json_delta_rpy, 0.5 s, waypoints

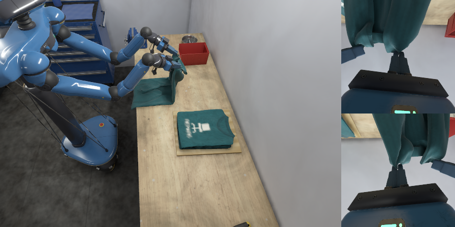R 803 -91 1191, 82 28 -50, -32 95 0, 4. L 806 37 1191, 81 -32 -50, 37 93 0, 3. Base. Camera 593 -1019 1991, 11 57 -81, 99 -15 3

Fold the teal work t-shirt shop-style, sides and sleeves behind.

{"right": {"position": {"x": -23.4, "y": 2.1, "z": 8.6}, "rotation": {"roll": 0.0, "pitch": 0.1, "yaw": 0.0}, "grip": 0.00}, "left": {"position": {"x": -23.5, "y": 1.3, "z": 7.8}, "rotation": {"roll": 0.0, "pitch": 0.1, "yaw": -0.1}, "grip": 0.00}, "base": {"forward": -0.2, "left": 0.0, "turn_left": 0.0}}
